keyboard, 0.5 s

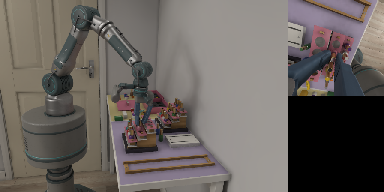R -13 403 953, -4 100 -1, -98 -4 -20, 17. Base. Camera 1305, 1 28 96, 100 -3 0

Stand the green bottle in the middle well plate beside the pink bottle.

> d8 r29 w4
